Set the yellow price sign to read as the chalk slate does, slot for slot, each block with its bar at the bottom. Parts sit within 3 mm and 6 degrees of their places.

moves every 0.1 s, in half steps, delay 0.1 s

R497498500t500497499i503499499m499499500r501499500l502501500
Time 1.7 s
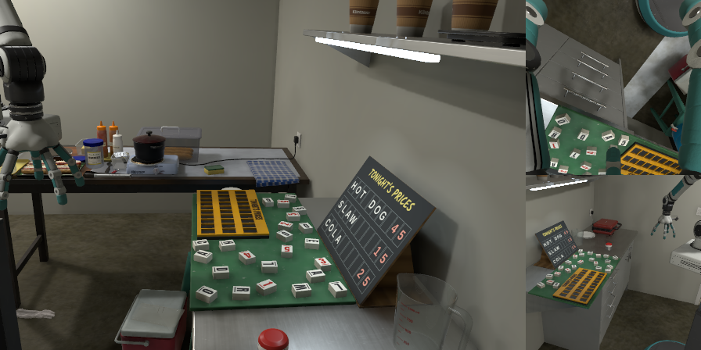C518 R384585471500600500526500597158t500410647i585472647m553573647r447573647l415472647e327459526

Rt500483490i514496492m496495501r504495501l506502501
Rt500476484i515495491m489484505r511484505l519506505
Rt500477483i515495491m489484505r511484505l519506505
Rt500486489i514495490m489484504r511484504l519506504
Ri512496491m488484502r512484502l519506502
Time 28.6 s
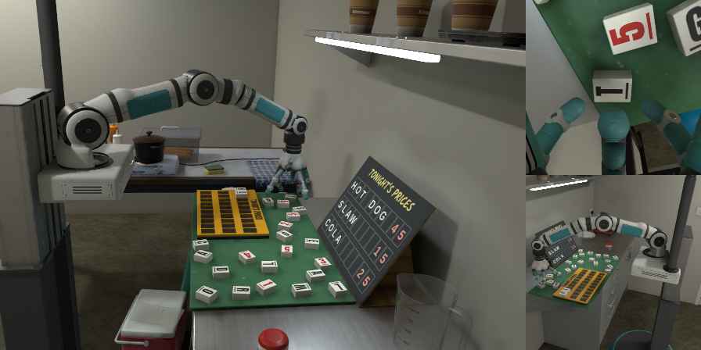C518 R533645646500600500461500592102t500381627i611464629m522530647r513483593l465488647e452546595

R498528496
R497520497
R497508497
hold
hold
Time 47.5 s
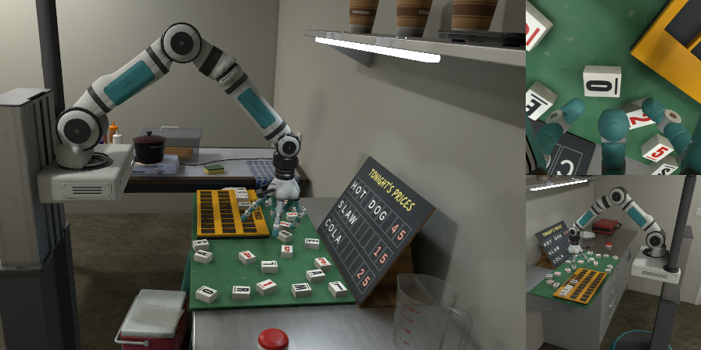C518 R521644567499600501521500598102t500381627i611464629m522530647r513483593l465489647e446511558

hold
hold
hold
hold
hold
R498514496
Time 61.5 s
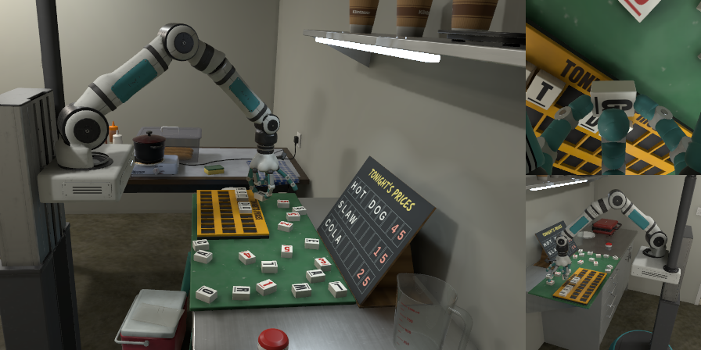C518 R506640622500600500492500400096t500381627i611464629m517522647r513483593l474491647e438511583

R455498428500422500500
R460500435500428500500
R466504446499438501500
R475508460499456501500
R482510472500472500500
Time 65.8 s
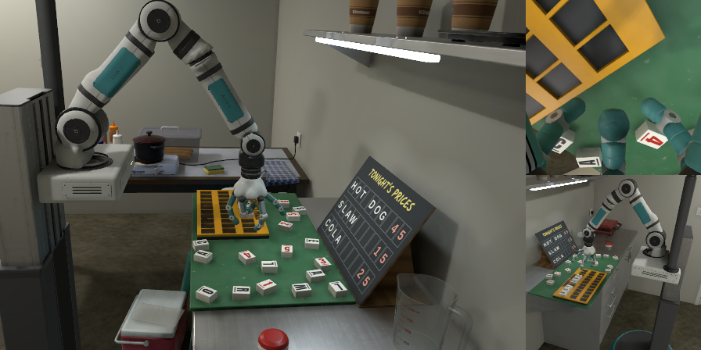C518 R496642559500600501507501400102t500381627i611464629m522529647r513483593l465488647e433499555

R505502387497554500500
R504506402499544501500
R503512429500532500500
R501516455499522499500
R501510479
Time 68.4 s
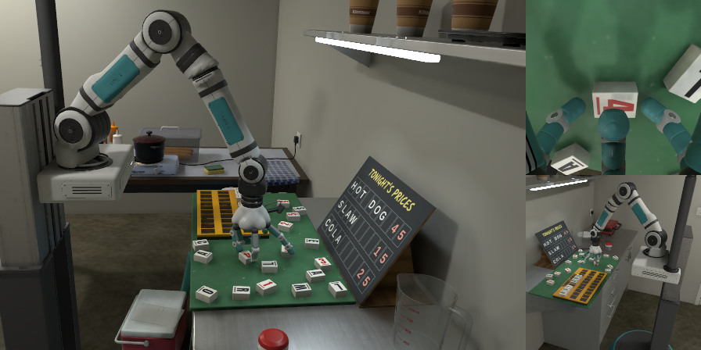C518 R498651533500600500463500407101t500381627i611464629m521528647r513483593l467489647e440505541

hold
Rm497496499l504502499
Rm495494499l506504498
Rm494493498l508505497
Rm493492497l509505496
Rm492492495l511506495
Rm491492494l512507494
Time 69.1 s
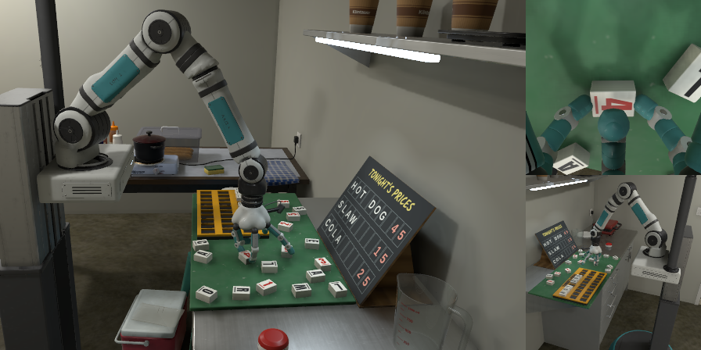C518 R498651532500600500463500407096t500381627i611464629m517522648r513483593l473491647e440505541

hold
hold
R499476499
R499454501
R498446511500492500500
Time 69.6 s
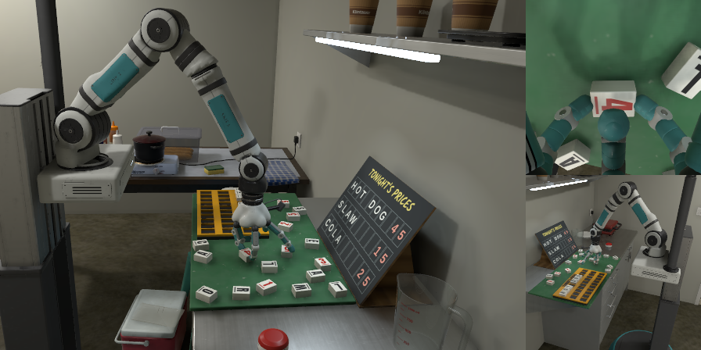C518 R498648533500600500463500407096t500381627i611464629m517522647r513483593l474491647e439504541

R498450520500486500500
R498470514
R499490504
hold
hold
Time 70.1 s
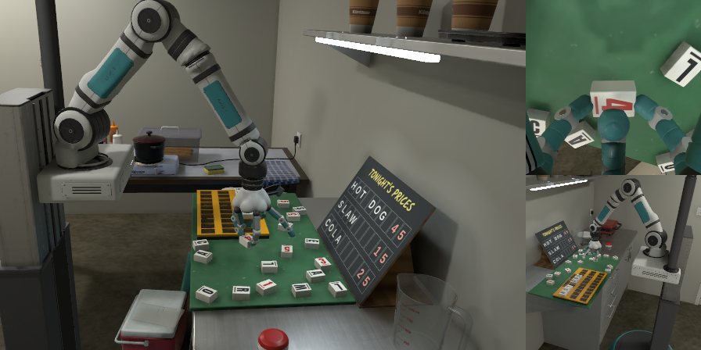C518 R498640536500600500469500405096t500381627i611464629m517522647r513483593l474491647e433499543

R496498521500484500500
R496498548500466500500
R496498578500448500500
R495498602500434500500
R495498616500424500500
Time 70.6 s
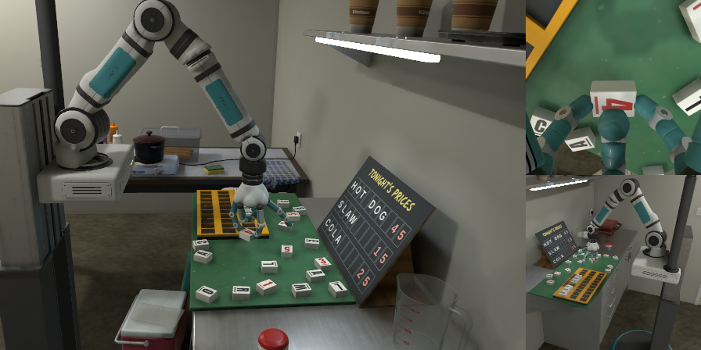C518 R497640549500600500499500400096t500381627i611464629m517522647r513483593l474491647e433498548

R494498620500422500500
R495502611503428500500
R495504594503438500500
R495508567501454501500
R499510542501470501500
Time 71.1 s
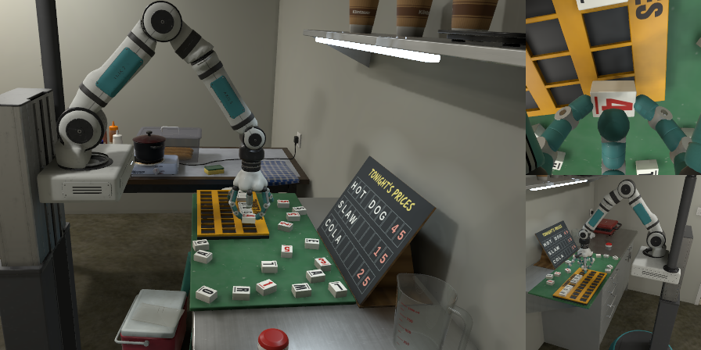C518 R495641578500600499561500420096t500381627i611464629m517522647r513483593l474491647e432499562

R499506518501486499500
R497500503501496499500
R497498497
hold
R500500497
R498508496
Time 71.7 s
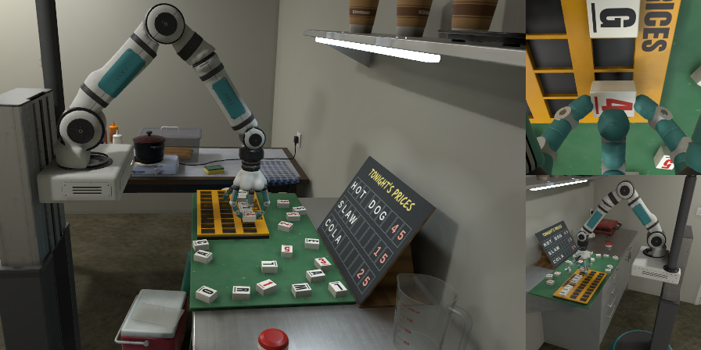C518 R495642582500600500568500427096t500381627i611464629m517522647r513483593l474491647e433500565

R498518496
R498520496
R500516497
R500512497
R499510499
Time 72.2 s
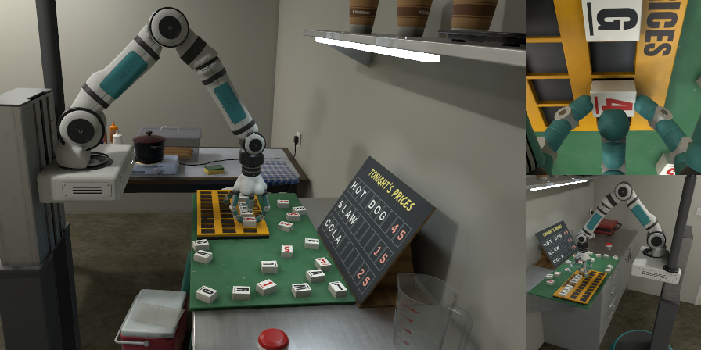C518 R496647582500600500568500427096t500381627i611464629m517522647r513483593l474491647e436503565

hold
hold
hold
hold
Rm506508500l490497500
Rm505507499l492497499
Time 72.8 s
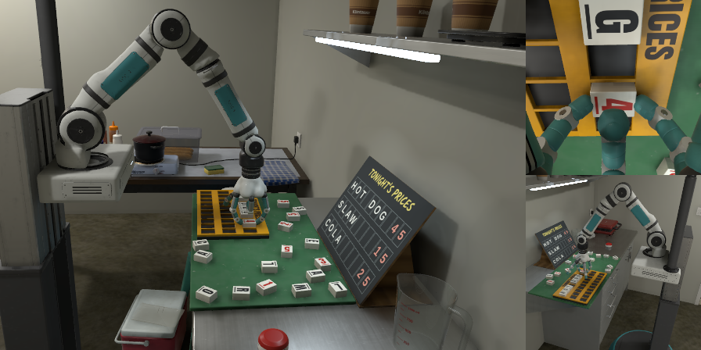C518 R496648582500600500568500427096t500381627i612464629m517522647r513483593l474491647e437504566

Rm505506498l493497498
Rm504506500l494498500
Rm501502501l497500501
Rl499500501
hold
hold
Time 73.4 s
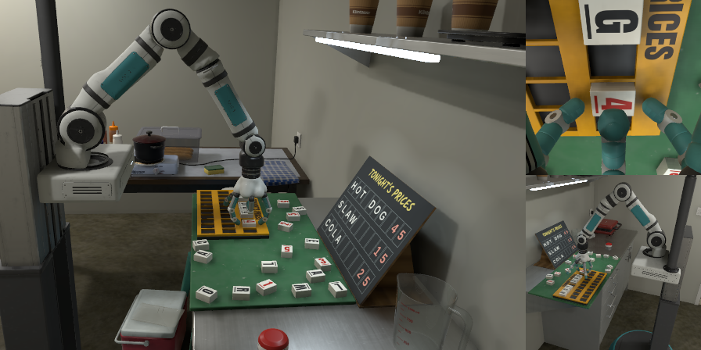C518 R496648582500600500568500427102t500381627i611464629m522530647r513483593l465488647e437504566

hold
R497478497m499500500
R499460499
R503464506
R509480517
R523492537500502500500
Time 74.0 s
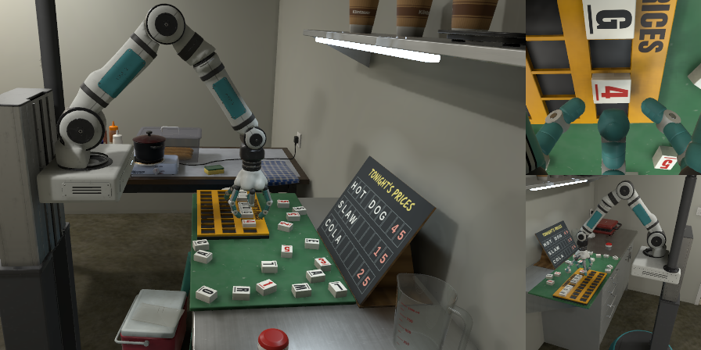C518 R496642583500600500568500427102t500381627i611464629m521530647r513483593l465488646e434501565

R533498558
R544500579500502500500
R551498592
R556498596500504500500
R556498596
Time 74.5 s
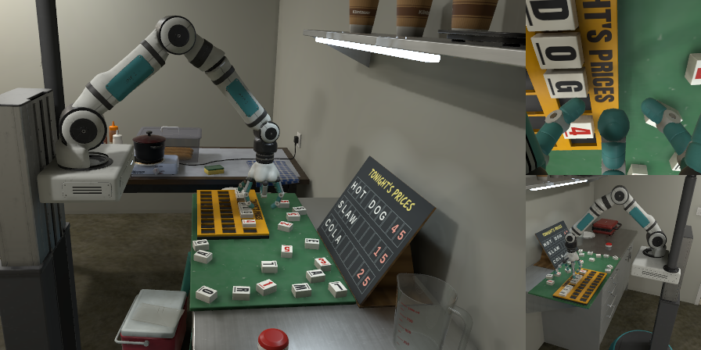C518 R508642604500600499567500425102t500381627i611464629m521530647r513483593l465488646e439507574

R556498596501502499500
R554498594501502499500
R548500586501502499500
R542504572501502499500
R531512551
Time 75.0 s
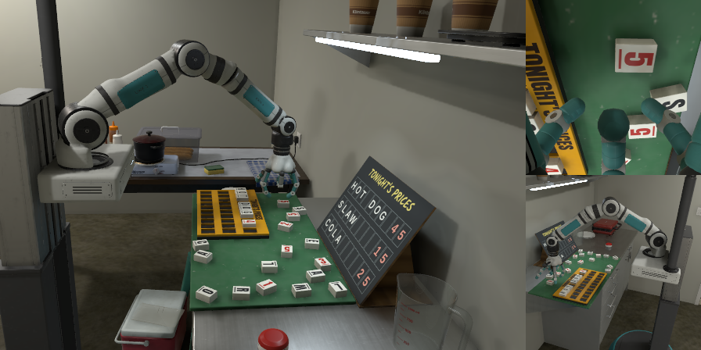C518 R522642630500600499565499424102t500381627i612464629m521530647r513483593l465488646e446523586

R518516533503502500500
R506510514
R501502501501500499500
hold
hold
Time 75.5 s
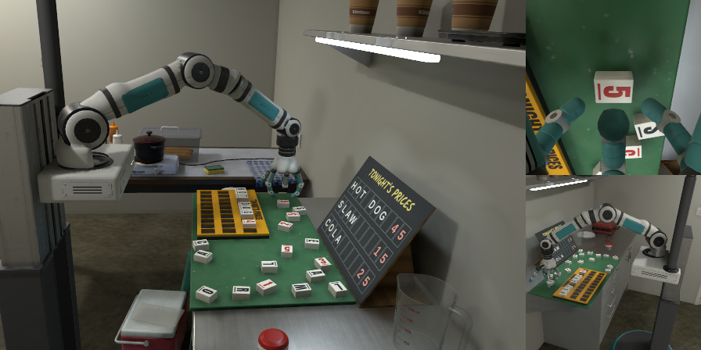C518 R526645636500600500564500423102t500381627i612464629m521530647r513483593l465488646e449533591

hold
hold
R497496497
R498496496
R498496496
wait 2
R497512497
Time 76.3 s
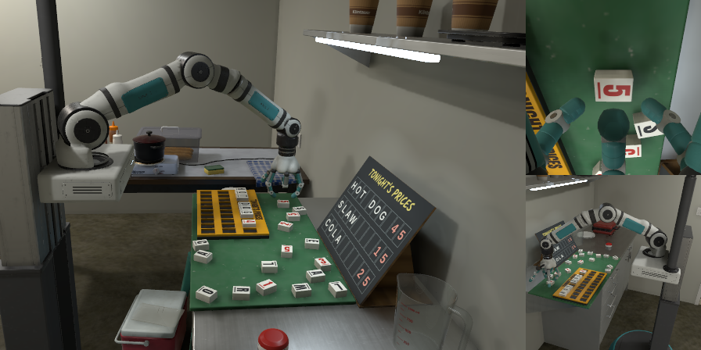C518 R526645636500600500564500423102t500381627i611464629m521530647r513483593l465488646e449532591

R497528497
R499530499
R499520499
R497510497
hold
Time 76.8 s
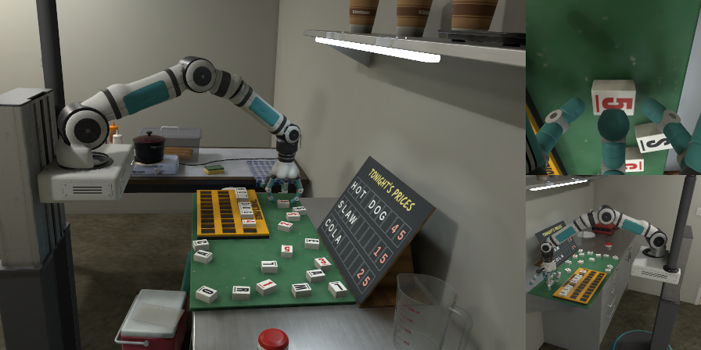C518 R526651636500600500564500423102t500381627i611464629m521530647r513483593l465488646e450536591

hold
hold
Rm494492500l509503500
hold
Rm495493500l508503500
hold
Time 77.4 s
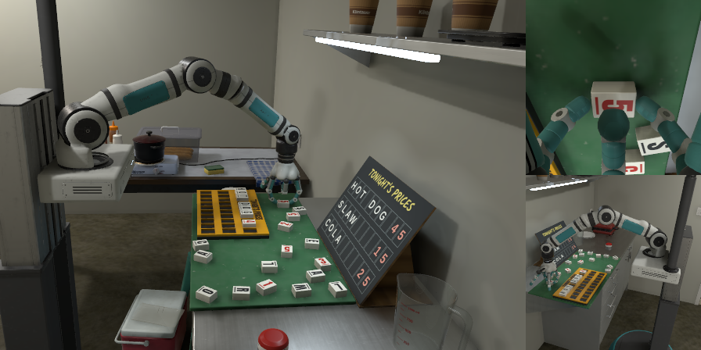C518 R526651636500600500564500423097t500381627i612464629m517524647r513483593l472490647e450536591

Rm498496499l505502500
Rm496494498l507503499
Rm495493497l509504498
Rm493492496l510505496
Rm491492496l511505495
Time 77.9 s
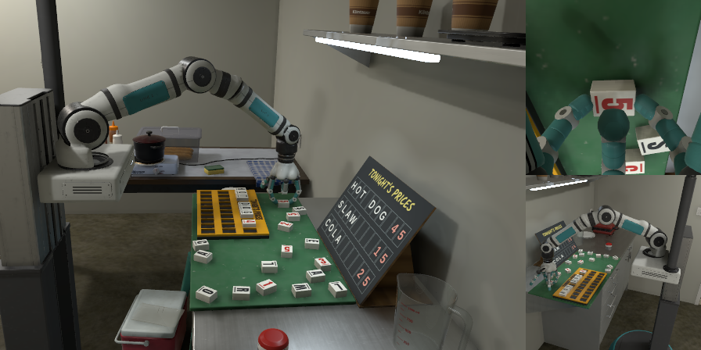C518 R526651636500600500564500423096t500381627i611464629m518522647r513483593l474491648e450536591

Rm489492495l511506494
hold
hold
R499476499
R498454496
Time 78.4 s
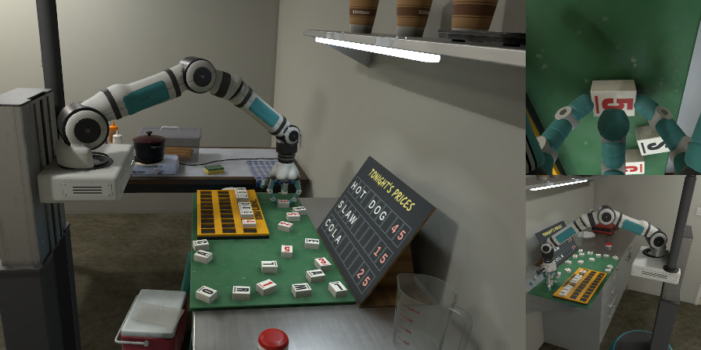C518 R526651636500600500564500423096t500381627i611464629m517522647r513483593l474491647e450536591

R494444486
R489450479
R491468483
hold
hold
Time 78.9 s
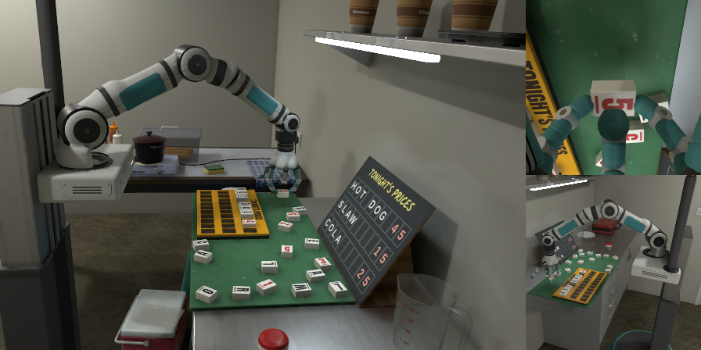C518 R525640633500600500564500423096t500381627i612464629m517522647r513483593l474491647e447527589

hold
R488496481
R479496458500498500500
R468496435
R459498415500498500500
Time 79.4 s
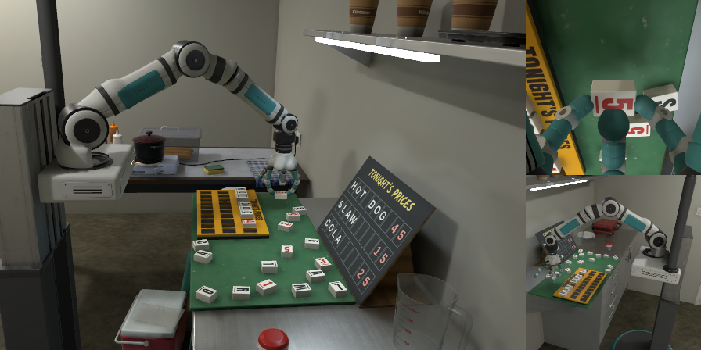C518 R522640628500600500565500424096t500381627i612464629m517522647r513483593l474491647e446524587

R451498403500498500500
R450498398500498500500
R448498397500496500500
R448498397
R448498397499498501500
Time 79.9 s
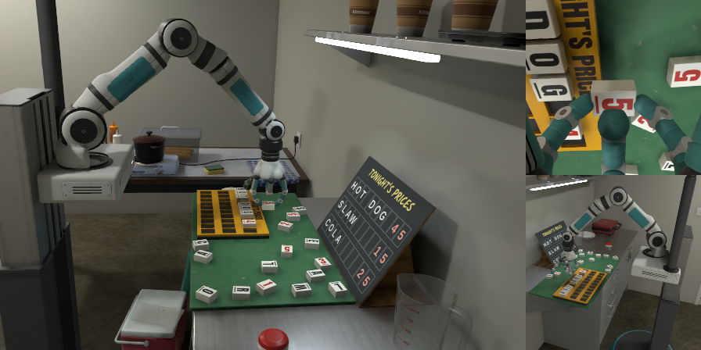C518 R509640601500600501567500425096t500381627i611464629m517522647r513483593l474491647e440509574

R450498398499498501500
R454500408499498501500
R461504422500498500500
R473506444500498500500
R482508461
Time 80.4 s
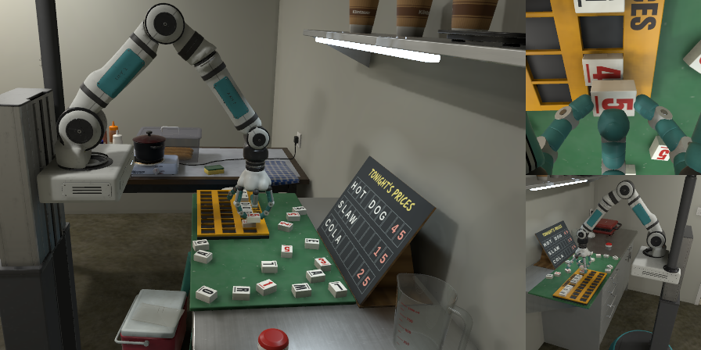C518 R498641576500600501568500427096t500381627i611464629m517522647r513483593l474491647e434500562

R491504481
R496500493
R499498499
hold
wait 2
R500508497
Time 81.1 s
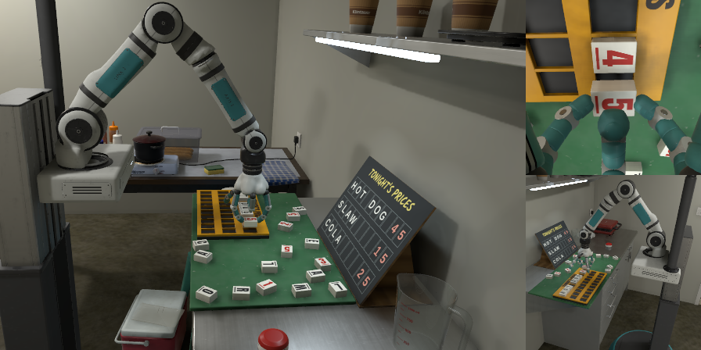C518 R497642573500600500568500427096t500381627i611464629m517522647r513483593l474491647e434500560

R500518497500498500500
R500522497
R499518499
R499514499
R499510499
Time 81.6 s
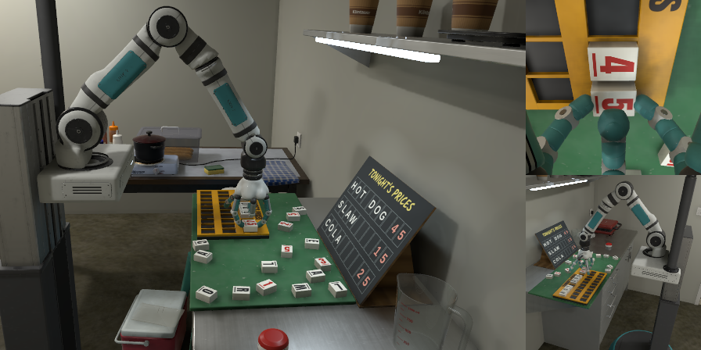C518 R497646573500600500569500427096t500381627i612464629m517522647r513483593l474491647e437502561

hold
hold
hold
Rm506508500l491497500
Rm505506499l493498499
Rm505506498l493497498
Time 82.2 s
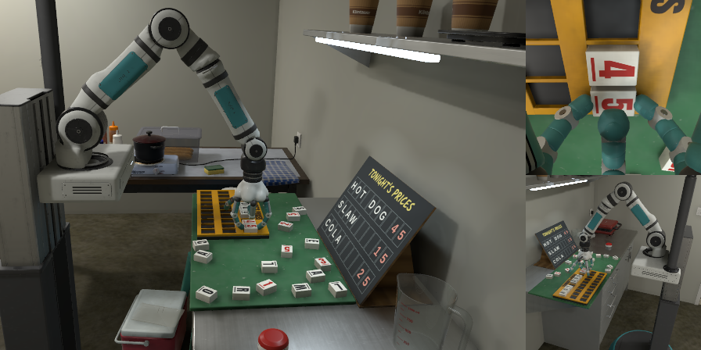C518 R497648573500600500569500427097t500381627i612464629m517523647r513483593l473490647e438503561

Rm504506500l493498500
Rm501503501l496499501
Rm500501501l498500501
hold
Rl501501500
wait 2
R497478497
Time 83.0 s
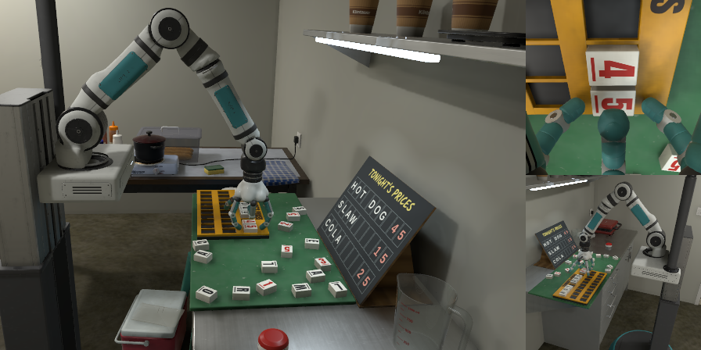C518 R497648573500600500569500427102t500381627i612464629m522530647r513483593l465488647e438503561

R499458499
R504464504
R513482515500498500500
R531494534500494500500
R547498552500492500500
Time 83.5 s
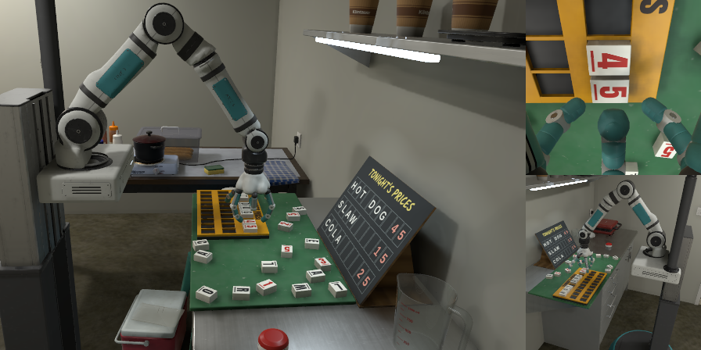C518 R498642575500600500569500428102t500381627i611464629m522530647r513483593l465489647e434501561

R562498569500492500500
R573498580500490500500
R578498586501488499500
R578498586501488499500
R576498585501490499500
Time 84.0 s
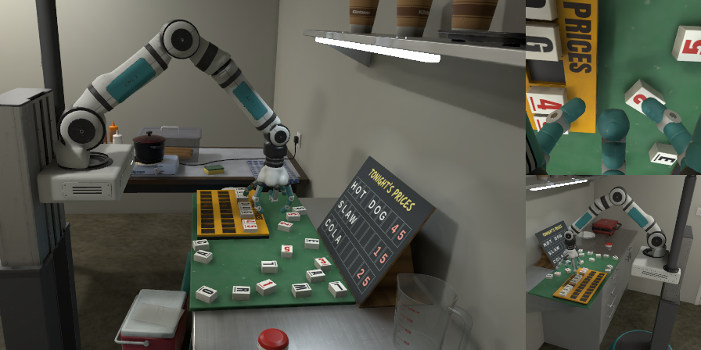C518 R516642595500600500576500434102t500381627i612464629m522530647r513483593l465489647e443511571

R576498582501490499500
R569500575501490499500
R559504563501490499500
R541512547
R526516527501496499500
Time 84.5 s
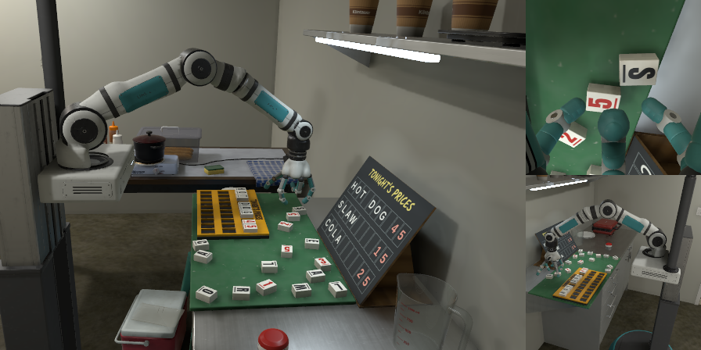C518 R535642617499600500582500442102t500381627i612464629m522530647r513483593l465489647e453531581

R510510512
R501500501
R499496499
hold
R499500499
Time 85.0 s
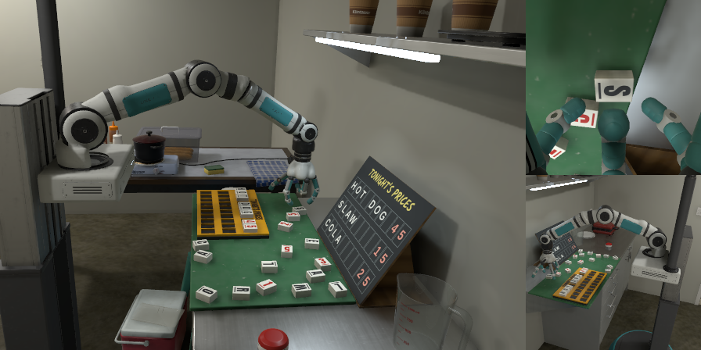C518 R539645621500600500583500444102t500381627i611464629m522530647r513483593l465489647e455537583

R500514497
R500526497
R500526497
R498520496
R497510497
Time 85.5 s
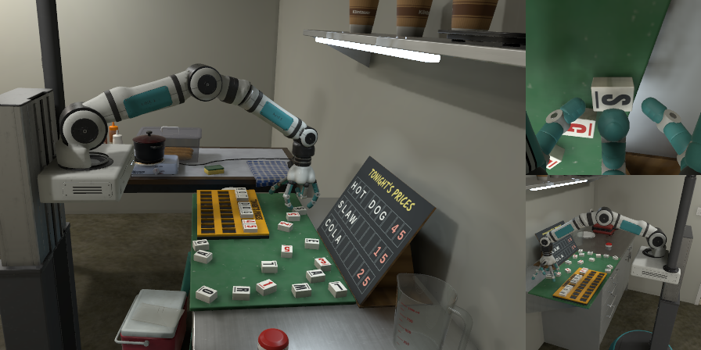C518 R539650621500600500583500444102t500381627i611464629m522530647r513483593l465489647e456541584

hold
hold
hold
Rm494492500l510503500
hold
hold
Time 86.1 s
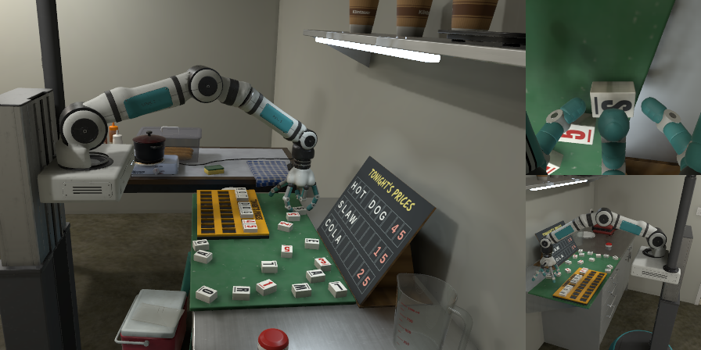C518 R539651621500600500583500444101t500381627i611464629m521529647r513483593l467489647e457541584

hold
Rm496496499l504502499
Rm495494498l505503499
Rm493492497l507504498
Rm492491496l508505497
Rm491491494l509506495
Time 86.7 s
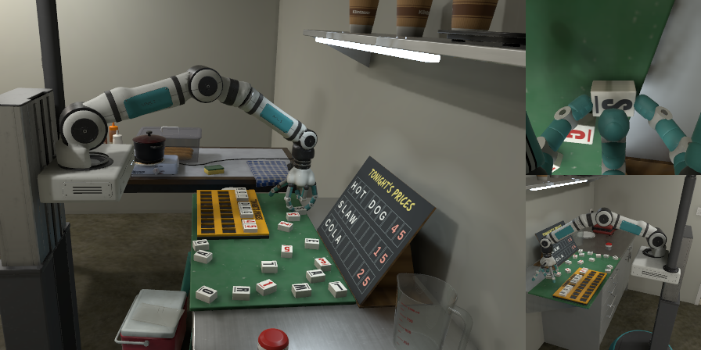C518 R539651621500600500583500444096t500381627i611464629m517522648r513483593l473491648e457541584

Rm490492494l511507494
hold
hold
R498476496
R497454497
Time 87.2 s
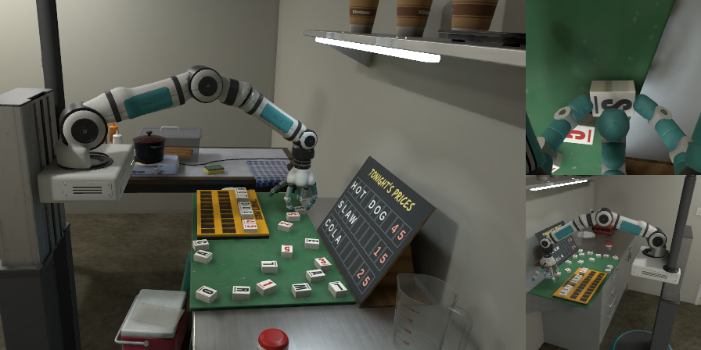C518 R539651621500600500583500444096t500381627i612464629m517521647r513483593l473491647e457541584

R489444503
R479450508500502500500
R485468505
hold
hold
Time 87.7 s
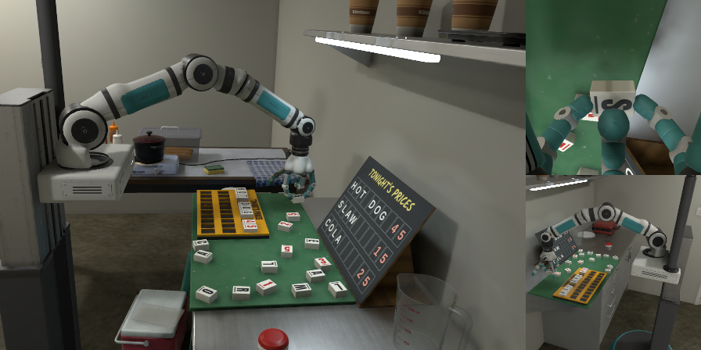C518 R537640623500600500582500443096t500381627i611464629m517521647r513483593l473491647e453533584

hold
R476498508500502500500
R453496519500504500500
R426496532500506500500
R405496543500508500500
